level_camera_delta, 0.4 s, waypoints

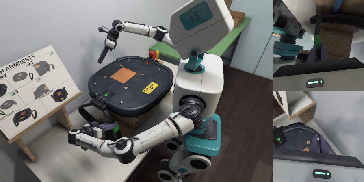R -261 670 1073, -53 84 -15, -14 9 99, 10. L -159 886 714, 65 42 63, -76 33 56, 16. Base. Camera 1057, -2 66 75, 100 3 0

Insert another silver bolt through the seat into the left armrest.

R491499356506478496490 L500499500501500501484 B500500500
